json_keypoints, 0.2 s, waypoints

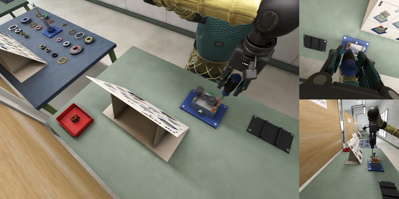R 749 75 271, 0 0 -100, -22 -98 0, 42. Base. Camera 1121 -19 674, -44 -29 -85, -43 90 -8
{"arm": {"points": [748.7, 74.5, 390.7, 755.6, 105.1, 270.7, 741.8, 44.4, 270.6]}, "base": [0.0, 0.0, 0.000]}

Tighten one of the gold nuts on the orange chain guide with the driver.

{"arm": {"points": [747.7, 75.2, 391.1, 750.2, 86.2, 271.1, 745.3, 64.5, 271.1]}, "base": [-0.1, 0.1, 0.000]}
